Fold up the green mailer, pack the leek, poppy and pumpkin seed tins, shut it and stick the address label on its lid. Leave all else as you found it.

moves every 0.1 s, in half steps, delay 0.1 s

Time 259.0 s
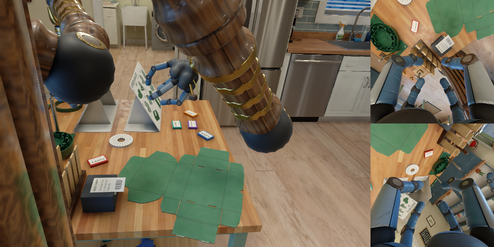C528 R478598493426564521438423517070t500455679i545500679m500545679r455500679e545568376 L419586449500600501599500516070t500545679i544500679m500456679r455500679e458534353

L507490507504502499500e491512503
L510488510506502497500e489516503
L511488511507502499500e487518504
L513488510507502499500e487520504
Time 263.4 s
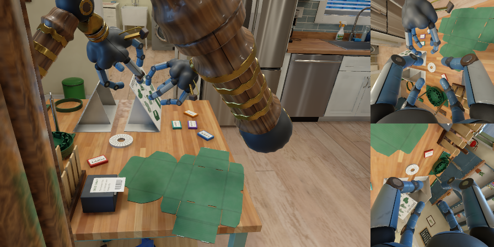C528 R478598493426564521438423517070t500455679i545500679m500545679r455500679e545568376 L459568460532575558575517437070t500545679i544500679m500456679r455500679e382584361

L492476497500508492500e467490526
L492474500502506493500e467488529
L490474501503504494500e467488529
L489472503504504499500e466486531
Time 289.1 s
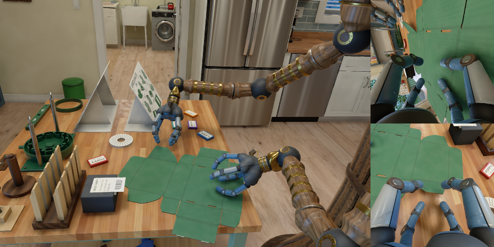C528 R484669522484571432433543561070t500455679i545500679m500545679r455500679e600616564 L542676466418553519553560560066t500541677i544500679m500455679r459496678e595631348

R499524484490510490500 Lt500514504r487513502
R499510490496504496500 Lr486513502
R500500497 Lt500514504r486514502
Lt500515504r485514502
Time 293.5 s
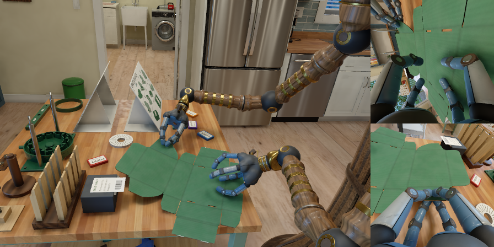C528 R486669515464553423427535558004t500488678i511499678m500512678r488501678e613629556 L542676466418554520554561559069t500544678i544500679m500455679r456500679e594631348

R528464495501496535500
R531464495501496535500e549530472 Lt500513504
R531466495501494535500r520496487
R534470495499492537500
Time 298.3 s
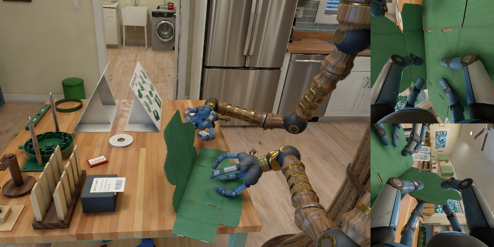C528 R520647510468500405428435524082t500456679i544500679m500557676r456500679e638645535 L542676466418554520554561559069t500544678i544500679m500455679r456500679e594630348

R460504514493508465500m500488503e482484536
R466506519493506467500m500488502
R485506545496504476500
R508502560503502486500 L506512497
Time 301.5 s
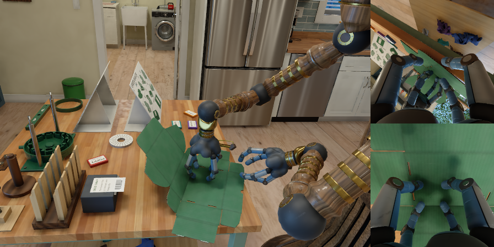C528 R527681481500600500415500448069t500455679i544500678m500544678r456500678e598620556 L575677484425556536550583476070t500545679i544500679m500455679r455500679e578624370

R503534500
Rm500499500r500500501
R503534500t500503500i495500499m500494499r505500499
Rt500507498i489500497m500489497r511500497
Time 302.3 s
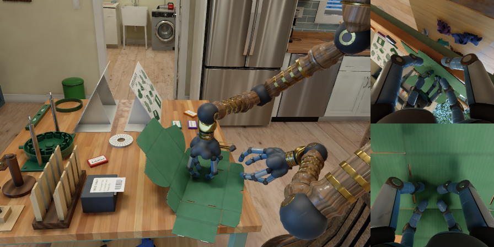C528 R529683482503600502414504448047t500461675i528500673m500527673r472500673e598621555 L575677485425556536550583476070t500545679i544500679m500455679r455500679e578624370

Rt500502502i506500503m500507503r493500503
Rt500500503i509500504m500510505r491500504 L499498499
Rt500499503i510500504m500511505r490500504
Rt500498503i510500504m500512505r489500504
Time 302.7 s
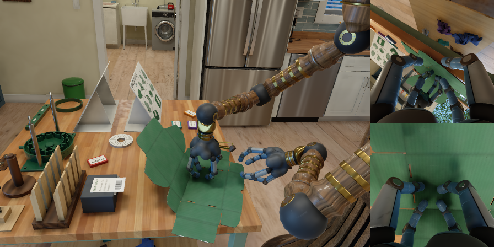C528 R528682481503600502415504448050t500460676i531500674m500529673r469500674e597620555 L575677485425556536550583476070t500545679i544500679m500455679r455500679e578624370

R497530497t500498502i510500503m500512504
R499536496t500498502i509500503m500512504r491500503
R499538496t500498502i509500503r491500503
hold
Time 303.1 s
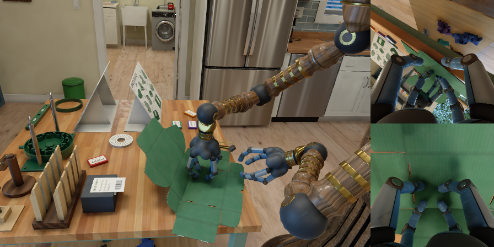C528 R528682481503600502415503448054t500459676i534499675m500532674r466499675e597620555 L575677485425556536550583476070t500545679i544500679m500455679r455500679e578624370

Ri509501504r491501504
R500538497
Ri508501503m500510504r492501503e524512507
L492506500
Rm500509504 L477514500
Rt500499502i507500503r493501503 L470512501500502500500e485488496
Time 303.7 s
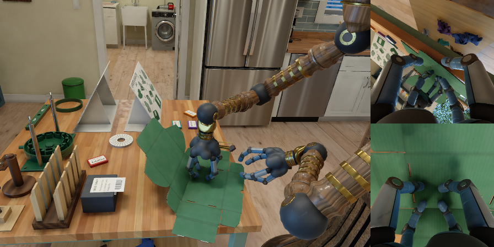C528 R528682481503600502415503448054t500459676i534500675m500533674r466499675e597620555 L574678485425556536550583476070t500545679i544500679m500455679r455500679e578624370

Rt500500502i506500503m500508504r494501503 L473504501500502503500e484486498
Rm500507504 L483494503501500504500
Ri505501503r495501503 L494488500503500503500
L501486499503500503500
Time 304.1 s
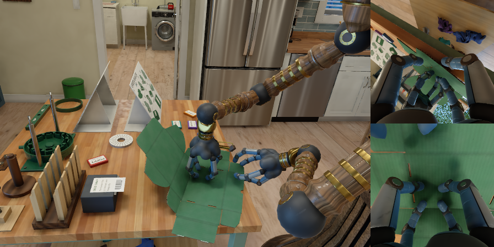C528 R528682481503600502415503448054t500459676i534499675m500533674r466499675e597620555 L569679485424554536549584476070t500545679i544500679m500455679r455500679e575622369

L503486497501500504500
L500482492504500510500t500499500
Rt500499502i507501503m500509504r493501503 L496478482508500517500
L488480464510500519500t500497499
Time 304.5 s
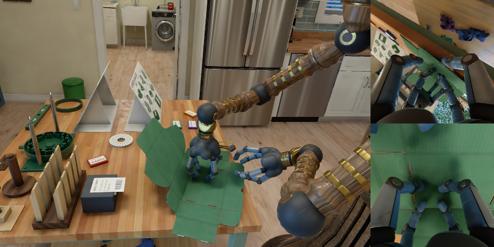C528 R528682481503600502415503448054t500459676i534499675m500532674r466499675e597620555 L569675485422550538545587478072t500547679i544500679m500455679r455500679e575622369

L478484446508500517500e479474464
Rm500509504 L466488430505498514500t500492498e474464453
Rr492500503 L455492421t500488498e474458444
L445492417494496508500t500485497e474452442
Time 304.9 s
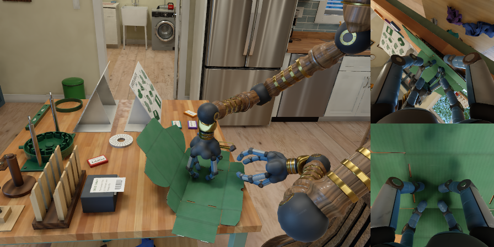C528 R528682481502600501415502448054t500460676i534500675m500534674r466500675e597620556 L570672476419541543538591485079t500554680i544500679m500455679r455500679e572618361

Rt500497503i508499503m500508504 L433492417490496510500t500483497e471446442
L452492430489500503500t500493499e473446449
Ri507500503r494500503 L471482442489500491500t500503501e478448449
Rt500501502i505501503m500507504r495501503 L474470453489500486500t500505501e481444449
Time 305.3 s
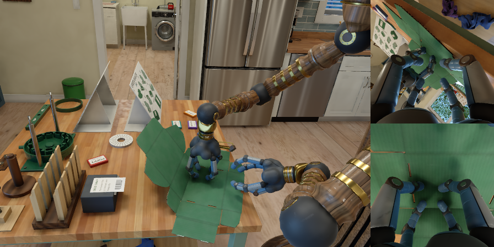C528 R528682481503600502415503448055t500458676i535499675m500532674r465499675e597620556 L560670460419542540539591483064t500539678i544500679m500455679r455500679e567606347

Rm500507503 L469462466488500481500e478438454
L462462473488498479500t500502500e477434461
Rm500507503 L452468477489498477500e477432464
Rt500500502i506501503m500508504 L448476478489500477500e476428467
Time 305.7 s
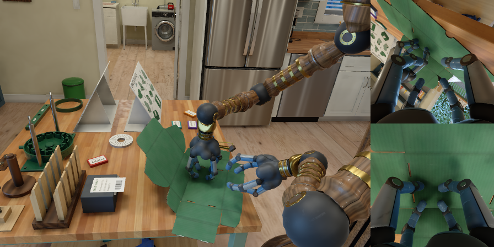C528 R528682481503600502415503448055t500458676i535499675m500533674r465499675e597620555 L554663451426556536550583475069t500544679i544500679m500455679r455500679e562593337

Ri507501503m500509504r494501503 L445482481489500477500e476426473
Rt500499502r493501503 L442488484489500477500e478426480
Ri508501503m500510504 L441496482489500477500e480430486
L442506484489500477500e480434491
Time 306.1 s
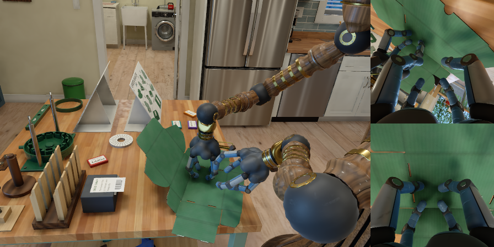C528 R528682481503600502415503448055t500458676i535499675m500533674r465499675e597620555 L542659447436571531564571469070t500545679i544500679m500455679r455500679e557577331

L442512489490500479500e480442503
L443520496490500479500
L449528505489500477500
L463524508492500483500
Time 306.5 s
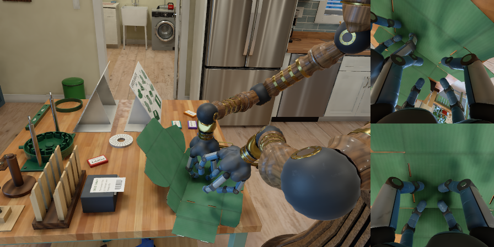C528 R528682481503600502415503448055t500458676i535499675m500533674r465499675e597620555 L529663444451584524575555464070t500545679i544500679m500455679r455500679e551563334

Ri507501503m500509504
hold
hold
hold
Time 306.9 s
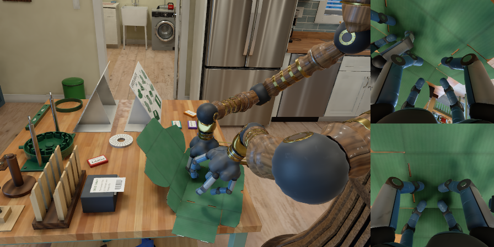C528 R528682481503600502415503448055t500458676i535499675m500533674r465499675e597620555 L526665445455587522578550462070t500545679i544500679m500455679r455500679e550562335

L499502501
L507496502500500503500
L538476505505500511500e509514489
L568456507510500521500e514526480
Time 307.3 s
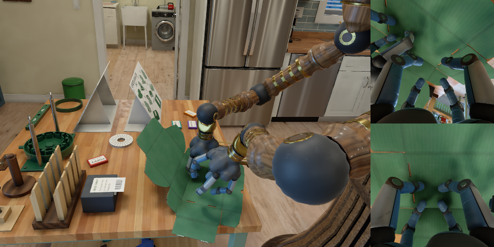C528 R528682481503600502415503448055t500458676i535499675m500533674r465499675e597620555 L526665445454586522578550462070t500545679i544500679m500455679r455500679e550562335

L582446510512500527500e517542489
L585452515512500527500e516554502
L586476525512500524500e512572524
L586502537511500523500e509588550
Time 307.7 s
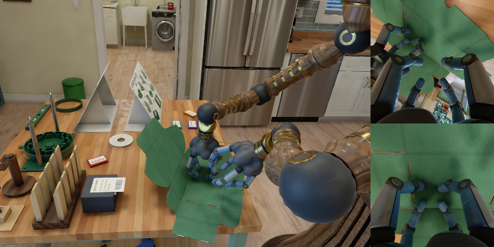C528 R528682481503600502415503448055t500458676i535499675m500533674r465499675e597620555 L542654447441575529568566467070t500545679i544500679m500455679r455500679e554570333

L580526545510498519500e510598568
L576540549508498517500e516598579
L574546554507500516500e520594584
L571546556505500514500e524588585
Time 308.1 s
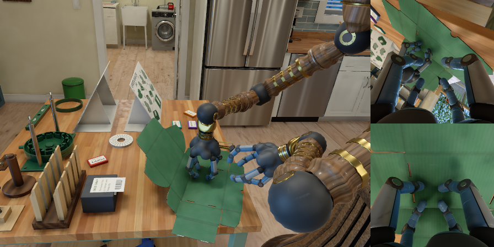C528 R528682481503600502415503448055t500458676i535499675m500533674r465499675e597620555 L559658456431564534558577473070t500545679i544500679m500455679r455500679e556590346

L561546563504500510500e530582585
L548544570504500507500e533572583
L534542578e530560580
L523542581e529548573
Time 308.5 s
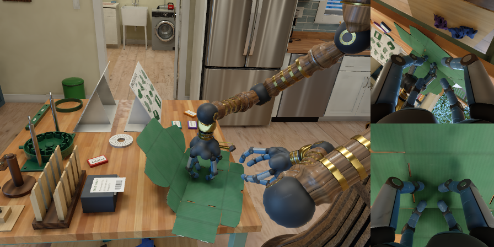C528 R528682481503600502415503448055t500458676i535499675m500533674r465499675e597620555 L572668470426557536551583476070t500545679i544500679m500455679r455500679e563608364

L507542565
L494542545
L481532524501502501500
L473520509
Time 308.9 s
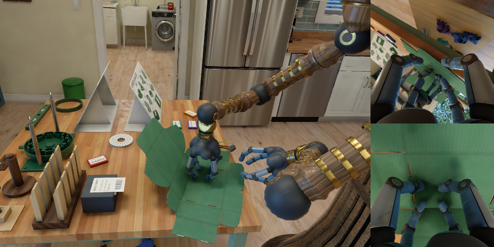C528 R528682481503600502415503448055t500458676i535499675m500533674r465499675e597620555 L575677484425556535551583476070t500545679i544500679m500455679r455500679e568616377

L467508504501502501500
L470502504e487486496
Le490490498
L496498501
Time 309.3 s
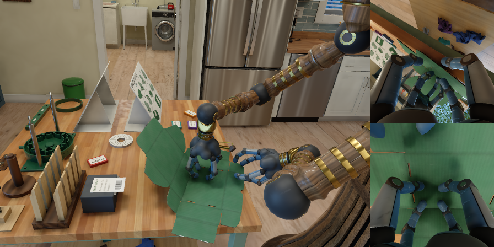C528 R528682481503600502415503448055t500458676i535499675m500533674r465499675e597620555 L568680486424555536549584476070t500545679i544500679m500455679r455500679e567615377

L501492499501500501500
L501486499503500503500
L501486499504500504500
L501486499503500506500
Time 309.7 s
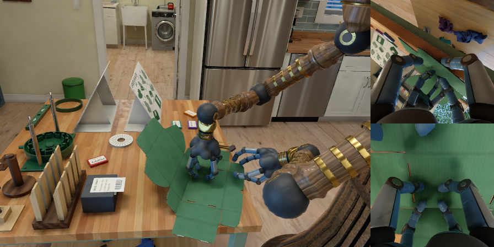C528 R528682481503600502415503448055t500458676i535499675m500533674r465499675e597620555 L569678486424553537548585477070t500545679i544500679m500455679r455500679e567615376

L501480499503500506500t500499500
L499478496504500507500
L493482490504500510500
L487488487505500511500t500496499e490490498
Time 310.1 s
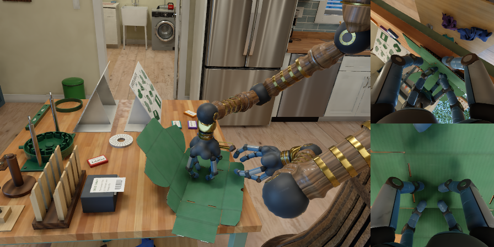C528 R528682481503600502415503448055t500458676i535499675m500533674r465499675e597620555 L569674486422549538544587479073t500548680i544500679m500455679r455500679e566614376

L486494488t500493498
L486496491500498506500t500491498
Lt500488497
Lt500487497
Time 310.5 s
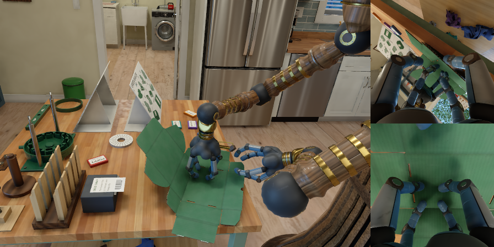C528 R528682481502600502415503448055t500459676i535500675m500533674r465500675e597620555 L569672485420545540541589482077t500552680i544500679m500455679r455500679e566614376

Lt500486496
L490498496t500484496
L494498497t500483496
L497496500t500483495
L499494501t500484495
